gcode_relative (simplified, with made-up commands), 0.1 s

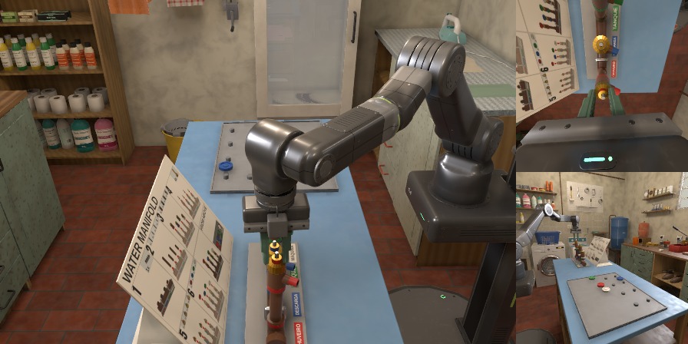R 592 458 234, 0 0 -100, -100 -7 0, 24. Base. Camera 602 1077 791, 2 -85 -52, -100 -1 -3

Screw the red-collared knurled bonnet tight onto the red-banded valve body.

G91 G1 X-0.4 Y-5.5 Z13.6 A0.0 B-0.2 C0.5 S64.1
